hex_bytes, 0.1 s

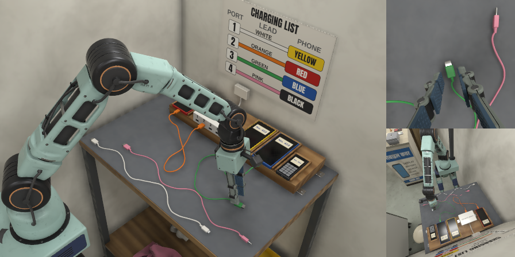R 147 942 821, 15 99 -8, -50 0 -87, 27. Base. Camera 1843, 1 65 76, 100 -2 0

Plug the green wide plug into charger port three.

7F07F8855800800800CCE800800800
